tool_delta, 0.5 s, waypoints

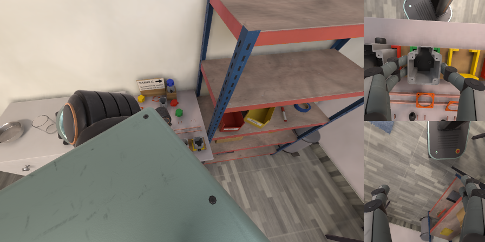R 262 696 -187, 1 100 0, -63 0 78, 126, tips 0 -75 146, 12 74 147, -12 74 147. L -80 734 300, 4 98 -21, -99 1 -15, 52, tips 0 34 146, 12 -34 147, -12 -34 147. Base. Head 51 57. Camera 795, 0 84 54, 100 0 0

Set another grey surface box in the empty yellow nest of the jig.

R500500500 L500500500500500500511t500505500i500495500m500495500 B500500500 E500500
